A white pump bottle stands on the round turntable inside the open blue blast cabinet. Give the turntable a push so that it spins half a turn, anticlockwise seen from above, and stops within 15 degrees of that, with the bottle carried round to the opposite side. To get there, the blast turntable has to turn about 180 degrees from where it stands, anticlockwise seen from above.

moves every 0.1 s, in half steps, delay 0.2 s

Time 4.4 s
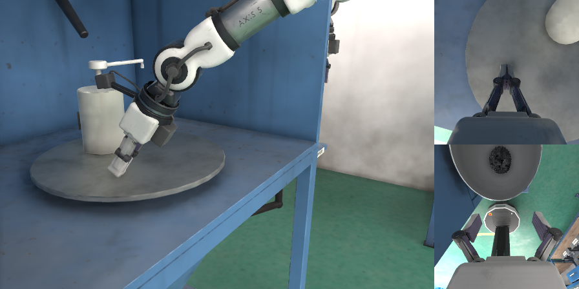C519 R573546515500600500555500583096e635449488 L458563401446583517531500595000e556480377

hold
L517508501
L534518506500502500500
L572520520501506498500
L607520545499510497500
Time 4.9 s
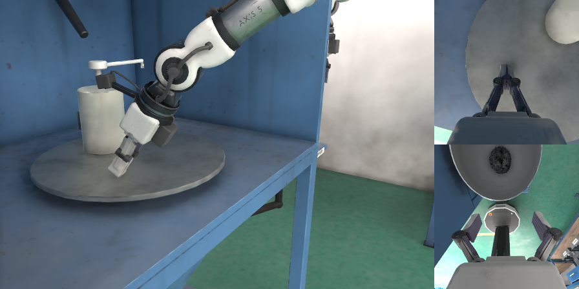C519 R573546515500600500555500583096e635449488 L459563401446582517531500595000e556480377

L626520597498516495500
L619520646498520495500
L571520671498520495500
R497502503 L520520673499518497500
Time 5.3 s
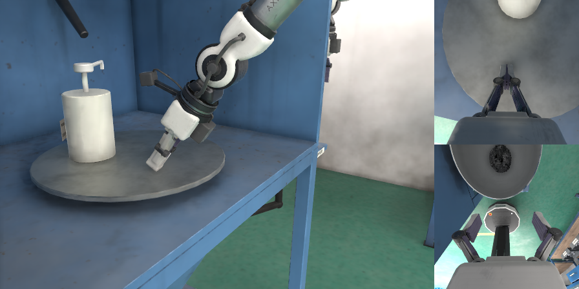C519 R574545515500600500555500583096e635449488 L477563411446582521537500593000e559466379

L491506665499518497500
R497498497 L489462660500518496500
L512424646500518496500
L552406613502516501500
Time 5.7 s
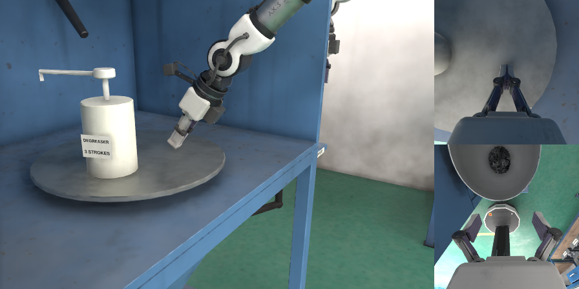C519 R573546516500600500555500583096e635450488 L479563443450582526547501588000e564471398

R511494500 L589428568502512501500
L589456525502508501500
L564476499
L530492491
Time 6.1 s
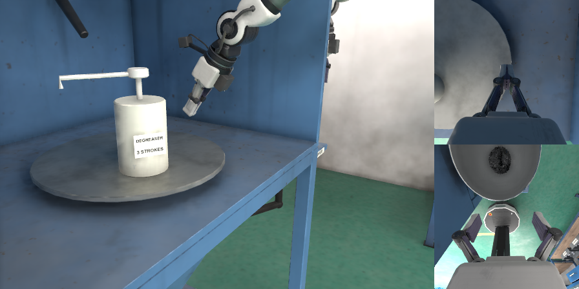C519 R574546516500600500555500583096e635448487 L489550462453583531555500584000e571465409

L511500494499502497500
L503500499
hold
hold
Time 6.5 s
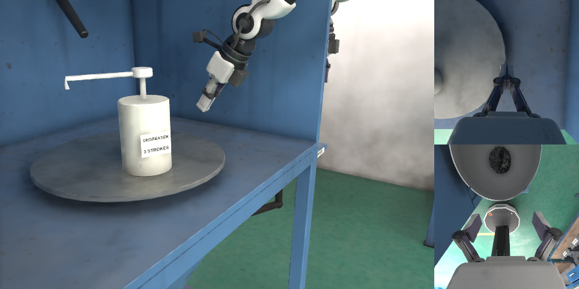C519 R573546516500600500555500583096e635449488 L494548462454583531556500583000e574457410

R505498498 L503504488
L500518474
L497534455
L496542442
